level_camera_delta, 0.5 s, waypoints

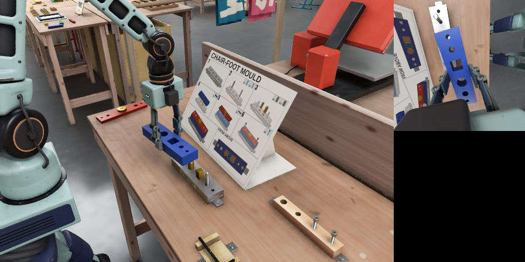R -103 507 775, 0 100 0, -78 0 -62, 53. Base. Camera 1506, -2 53 85, 100 4 0

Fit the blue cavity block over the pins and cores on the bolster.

R520495450499514499490 B500500500
